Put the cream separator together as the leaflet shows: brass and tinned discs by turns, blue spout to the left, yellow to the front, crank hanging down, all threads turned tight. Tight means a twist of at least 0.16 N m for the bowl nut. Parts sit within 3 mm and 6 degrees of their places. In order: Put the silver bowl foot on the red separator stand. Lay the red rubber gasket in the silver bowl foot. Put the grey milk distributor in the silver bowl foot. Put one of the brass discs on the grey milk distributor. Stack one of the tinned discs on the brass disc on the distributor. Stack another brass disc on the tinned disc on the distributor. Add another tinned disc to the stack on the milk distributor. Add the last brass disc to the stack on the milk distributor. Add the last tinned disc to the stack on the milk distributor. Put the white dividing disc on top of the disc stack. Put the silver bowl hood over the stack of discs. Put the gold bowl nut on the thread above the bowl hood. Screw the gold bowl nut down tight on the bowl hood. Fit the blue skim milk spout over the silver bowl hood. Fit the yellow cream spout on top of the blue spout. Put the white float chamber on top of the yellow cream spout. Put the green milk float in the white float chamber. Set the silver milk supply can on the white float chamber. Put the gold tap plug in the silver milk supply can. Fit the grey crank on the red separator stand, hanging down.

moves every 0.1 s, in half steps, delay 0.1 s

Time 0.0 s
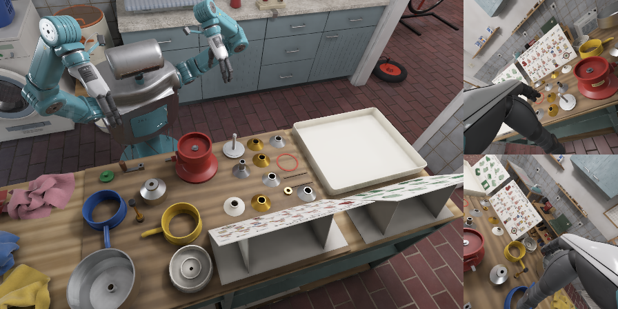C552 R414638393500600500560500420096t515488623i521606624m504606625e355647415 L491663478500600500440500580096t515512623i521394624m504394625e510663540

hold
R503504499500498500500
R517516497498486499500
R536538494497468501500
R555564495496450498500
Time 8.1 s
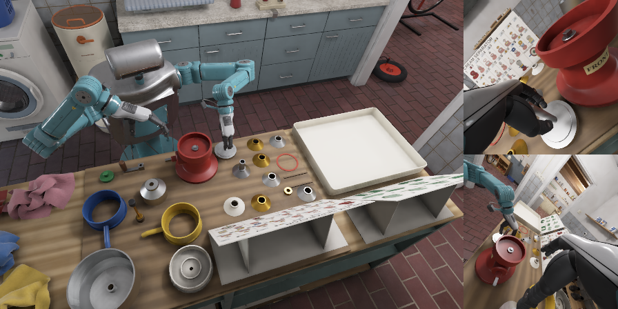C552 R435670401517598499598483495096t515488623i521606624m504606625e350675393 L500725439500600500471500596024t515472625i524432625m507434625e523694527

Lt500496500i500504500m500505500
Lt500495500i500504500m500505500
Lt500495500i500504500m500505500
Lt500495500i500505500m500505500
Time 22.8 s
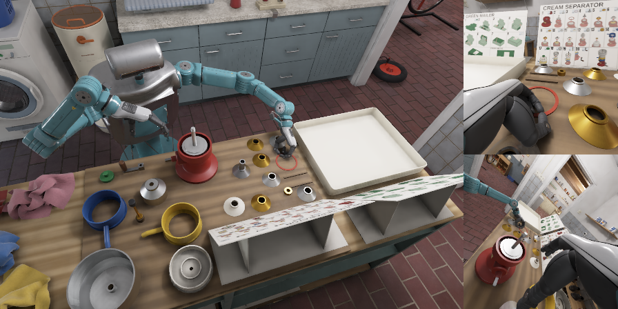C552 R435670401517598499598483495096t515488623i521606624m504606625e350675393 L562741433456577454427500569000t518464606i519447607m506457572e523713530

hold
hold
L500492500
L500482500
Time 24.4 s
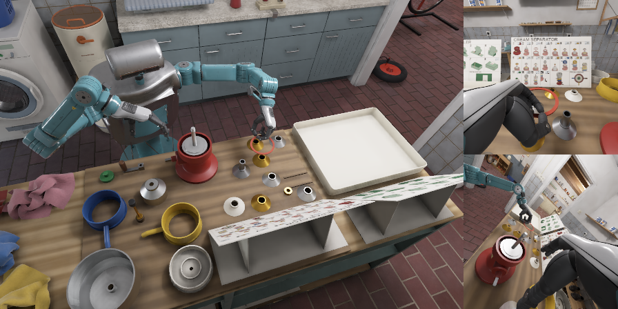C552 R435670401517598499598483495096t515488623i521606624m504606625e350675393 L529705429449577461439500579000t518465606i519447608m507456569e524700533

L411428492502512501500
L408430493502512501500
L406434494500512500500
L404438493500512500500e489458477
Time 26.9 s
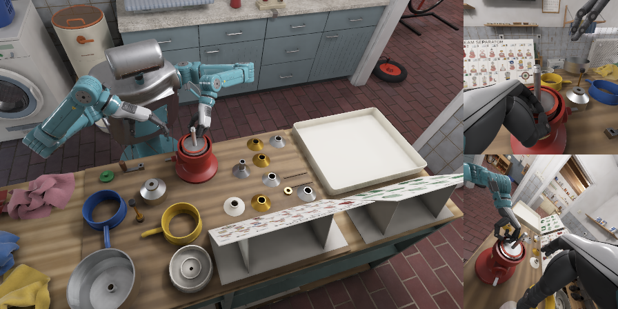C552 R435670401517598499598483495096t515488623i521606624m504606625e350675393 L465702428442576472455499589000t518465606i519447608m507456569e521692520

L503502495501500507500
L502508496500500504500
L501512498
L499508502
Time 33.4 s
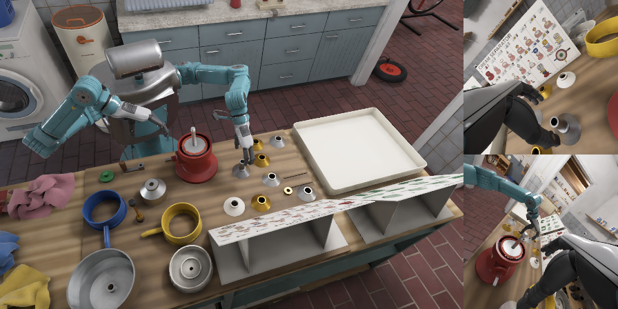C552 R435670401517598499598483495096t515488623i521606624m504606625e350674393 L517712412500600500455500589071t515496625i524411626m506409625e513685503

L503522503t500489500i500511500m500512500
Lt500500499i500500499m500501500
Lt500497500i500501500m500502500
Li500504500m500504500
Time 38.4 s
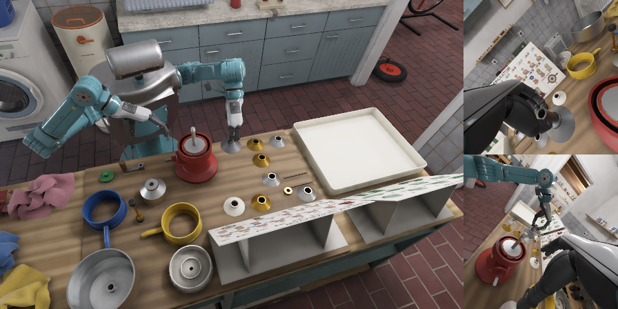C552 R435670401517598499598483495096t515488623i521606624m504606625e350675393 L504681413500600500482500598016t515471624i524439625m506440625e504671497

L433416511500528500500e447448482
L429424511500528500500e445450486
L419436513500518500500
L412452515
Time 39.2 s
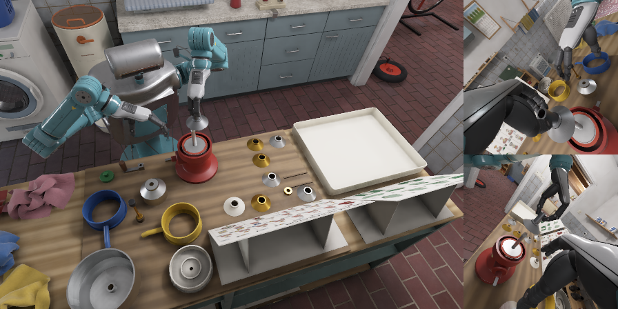C552 R435670401517598499598483495096t515488623i521606624m504606625e350674393 L473658417501600500505500600016t515471624i524439625m506440625e489657493

L496520500
L500508500
L500500500
hold
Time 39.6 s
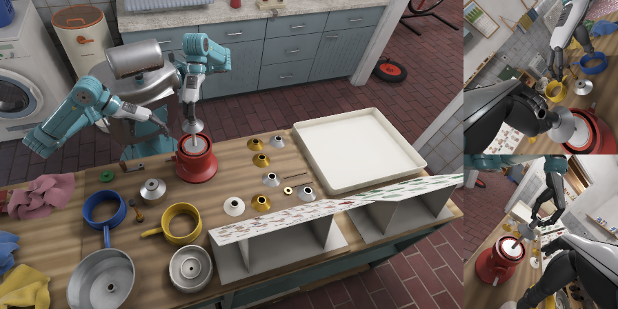C552 R435670401517598499598483495096t515488623i521606624m504606625e350675393 L470662417500600500505500600016t515471624i524439625m506440625e492659493

hold
L501500498
L499502497
L499508497
L501512498
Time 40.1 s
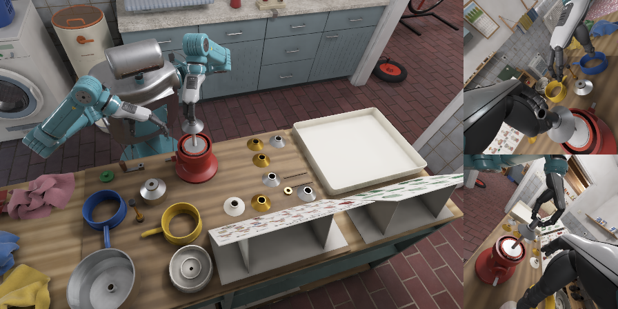C552 R435670401517598499598483495096t515488623i521606624m504606625e350674393 L470663417500600500505500600016t515471624i524439625m506440625e492660493

L502514501
L502514501
L500510500
hold
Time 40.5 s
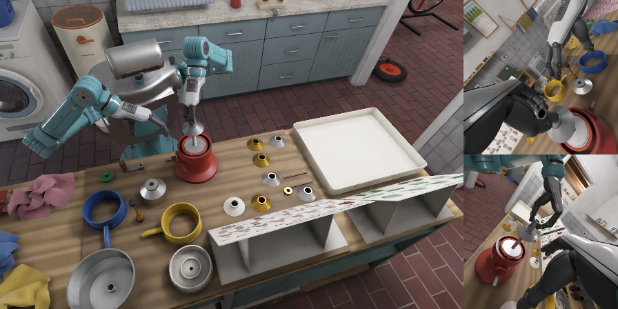C552 R435670401517598499598483495096t515488623i521606624m504606625e350674393 L470666417500600500505500600016t515471624i524439625m506440625e494661493

hold
hold
L500520500
L500540500e523514513
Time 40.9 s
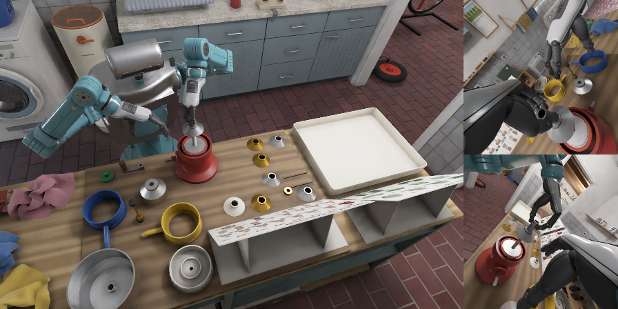C552 R435670401517598499598483495096t515488623i521606624m504606625e350674393 L470666417500600500505500600016t515471624i524439625m506440625e494662493

L502556501e531526510
L500560500e531530510
L500564500
L500562500
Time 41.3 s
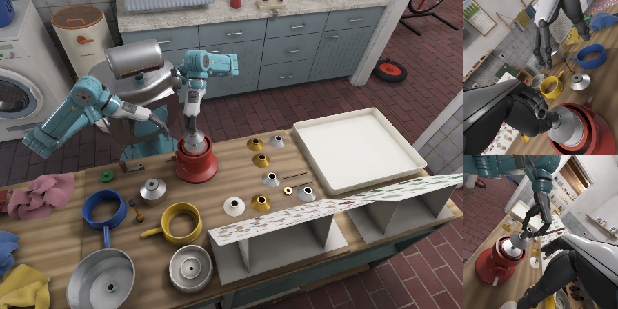C552 R435670401517598499598483495096t515488623i521606624m504606625e350675393 L470678417501600500505500600016t515471624i524439625m506440625e500667495

L500552500
L500540500t500491498i499505499m500504499
L499524502t500497499i500502499m500501499
Lt500501500i500499500m500499500
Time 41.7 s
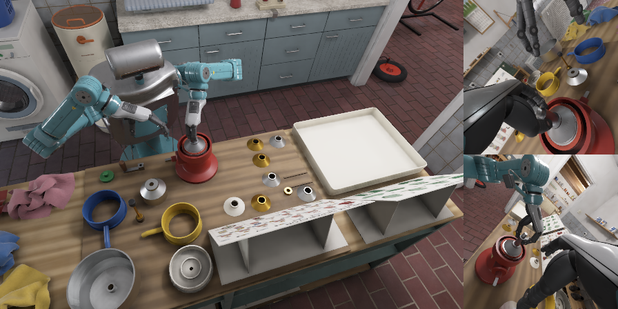C552 R435670401517598499598483495096t515488623i521606624m504606625e350675393 L470688417500600500505500600017t515471624i524438625m506440625e505672496

L500500500t500501500m500499500
Lt500502500i500498500m500498500
Lt500502500i500497500m500498500
Lt500505500i500494500m500493500
Li500494500m500493500
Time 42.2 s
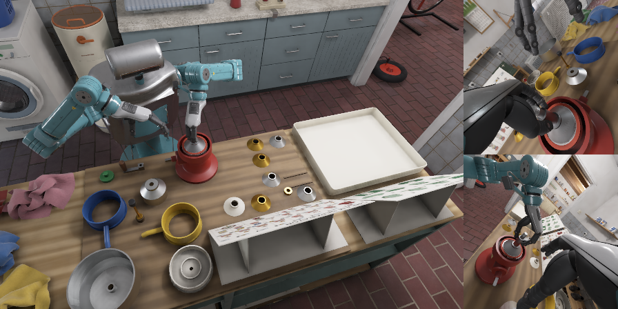C552 R435670401517598499598483495096t515488623i521606624m504606625e350675393 L470689417500600500505500600023t515474624i524435625m506437625e505673497

Lt500502500m500494500
hold
hold
hold
L500484500
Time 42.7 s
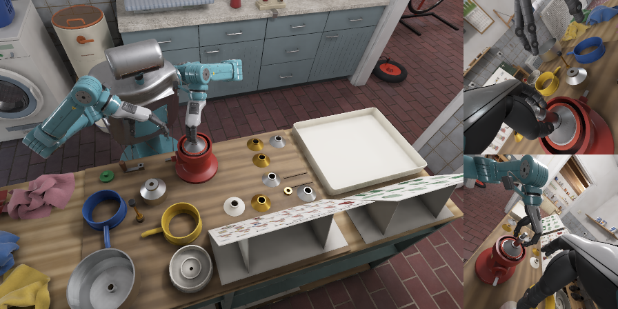C552 R435670401517598499598483495096t515488623i521606624m504606625e350675393 L470689417500600500505500600032t515477624i524430625m506430625e505673497

L500466500
L500450500
L500446500
L500452500
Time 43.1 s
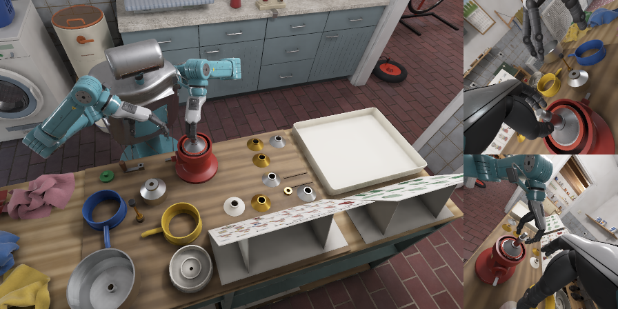C552 R435670401517598499598483495096t515488623i521606624m504606625e350675393 L470683417500600500505500600032t515477624i524430625m506430625e503670496

L500466500
L500480500
hold
hold
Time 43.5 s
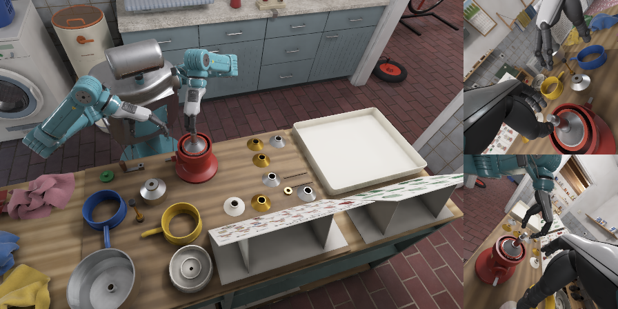C552 R435670401517598499598483495096t515488623i521606624m504606625e350675393 L470675417500600500505500600032t515477624i524430625m506430625e499667495

hold
Lt500501501i499498501m500501500
Lt500508501i498489502m500509494
Lt500521502i496477502m499519479
Lt500528500i495471499m500525461
Lt500527497i494477496m500516460
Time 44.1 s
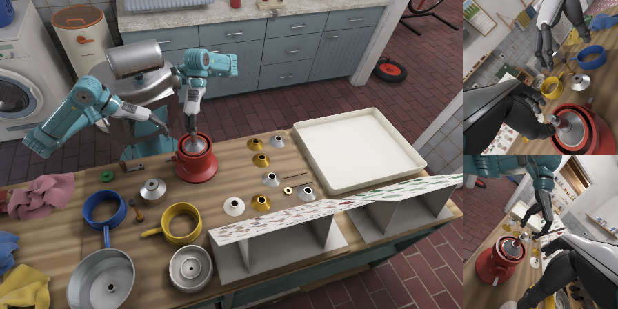C552 R435670401517598499598483495096t515488623i521606624m504606625e350675393 L470675417500600500505500600041t515486626i522418628m506440617e499666495

Li495487496m501505476
Li497495498m501502491
Lm500500495
Lm500500496
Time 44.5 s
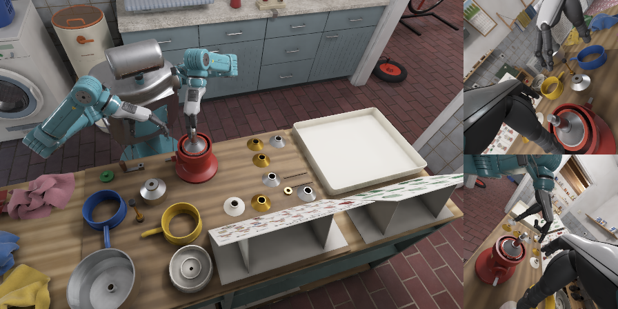C552 R435670401517598499598483495096t515488623i521606624m504606625e350675393 L470675417500600500505500600071t515512623i516395624m506456579e499666495

hold
hold
hold
L515516496500498504500t501497501i500509502e511506509
L534534494500494509500t501491502i500515502e524520511
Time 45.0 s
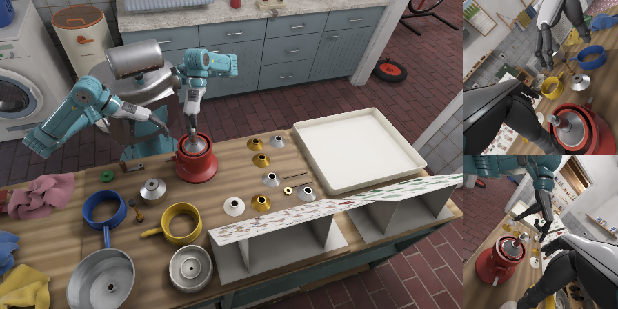C552 R435670401517598499598483495096t515488623i521606624m504606625e350675393 L470675417500600500505500600072t515512623i515395624m506456575e499666495

L556554493500492513500t500489501i499516496e538538518
L569566494500490515500t500488501i500512492e547554522
L580572497499488517500t500490497i500511484e549562527
L589570503500488520500t500490492i501511487e546558534
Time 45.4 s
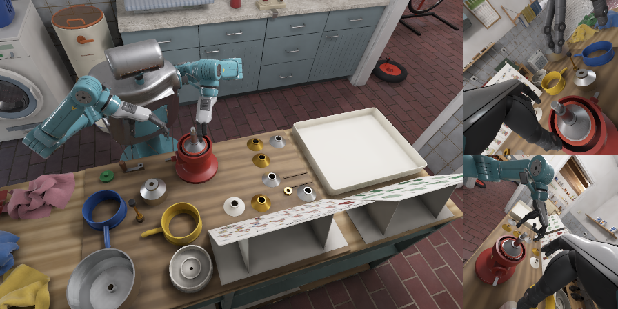C552 R435670401517598499598483495096t515488623i521606624m504606625e350675393 L478683416493600500501500600053t515503625i515412623m506456575e506674498

L595568509500488520500t500488484i500503492
L598562512498486519500t500490485i500503497
L598560516498486519500t500494494i500499499
L598556521498488519500t500499503i501504499m500500498
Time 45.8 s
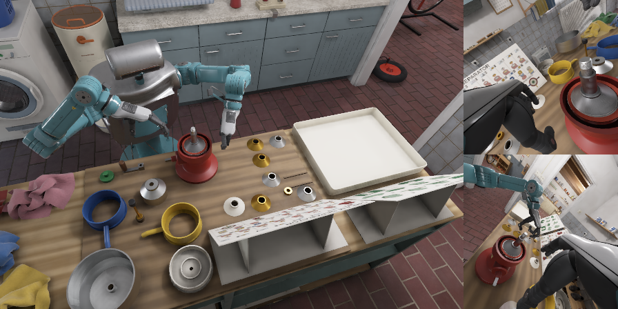C552 R435670401517598499598483495096t515488623i521606624m504606625e350675393 L499699417478598498491500600031t516486611i516423608m506456575e515686506

L599556524498488519500t500498498i500501500m500500499
L599554524496488518500t499500498i500501499
L598558525496486518500t500496497i500503499m500500498e513534528
L594562526496486518500t500499497i500499500m500500501e511532525
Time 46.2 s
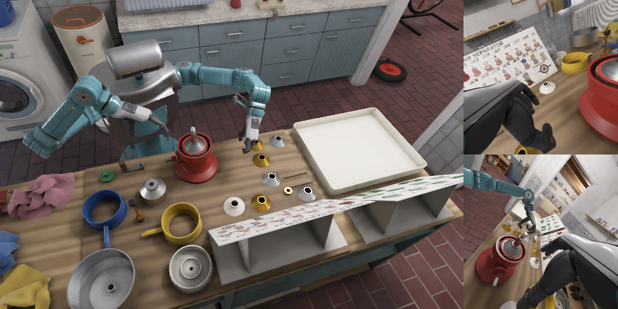C552 R435670401517598499598483495096t515488623i521606624m504606625e350675393 L519711421465594493482500598028t516483609i516425607m506456573e520696513

L584564523497488516500t500501499i500501500m500500501
L571562517498490514500t500497498i500503499m500500499
L550552512498492510500t501500499i500499500m500500501
L530540507497494505500
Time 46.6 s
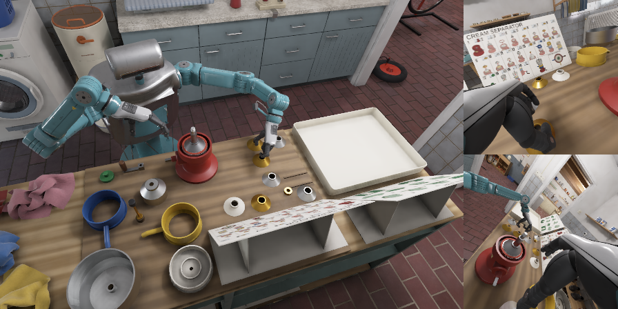C552 R435670401517598499598483495096t515488623i521606624m504606625e350675393 L536724426454588488474500596026t516482607i517426607m506456573e521703516

L514522504t500501500
hold
L500500500500500500500
hold
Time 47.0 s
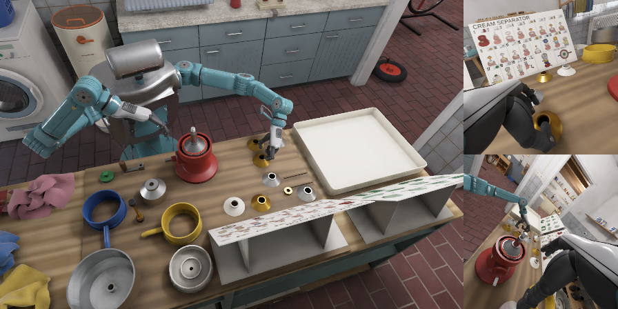C552 R435670401517598499598483495096t515488623i521606624m504606625e350675393 L540729427453587486471500596026t516482606i516424607m506456575e522706517

hold
L498516499
L499532497
L499536497
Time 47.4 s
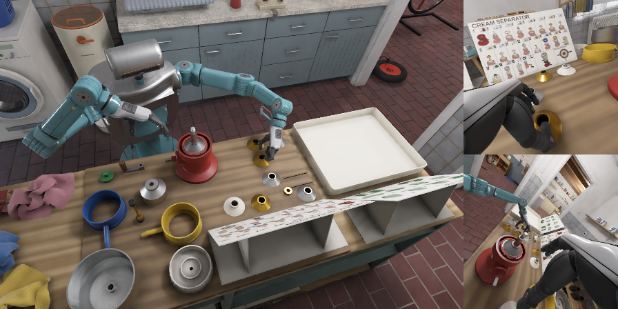C552 R435670401517598499598483495096t515488623i521606624m504606625e350675393 L540731427452587486471500596026t516482606i516424607m506456575e522706517

L498528499
L500516500
hold
hold
